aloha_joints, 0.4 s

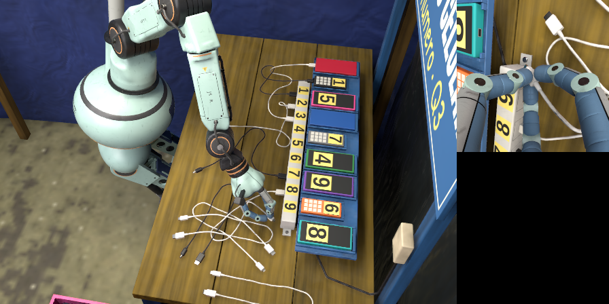R joints 65 36 111 -57 -20 -134, 276 -545 69, 43 -48 -77, -54 54 -64, 7, tips 0 -9 144, 11 4 145, -13 4 145. Torso joints 243. Base. Camera 81 -1226 1232, 8 61 -78, 99 -15 -1
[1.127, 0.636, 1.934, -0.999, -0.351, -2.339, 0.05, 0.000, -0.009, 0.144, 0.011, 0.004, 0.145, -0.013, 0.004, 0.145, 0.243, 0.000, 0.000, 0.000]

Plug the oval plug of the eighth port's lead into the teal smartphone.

[1.277, 0.798, 1.735, -1.293, -0.756, -2.353, 0.00, 0.000, -0.006, 0.142, 0.001, 0.001, 0.140, -0.002, 0.002, 0.140, 0.243, 0.000, 0.000, 0.000]
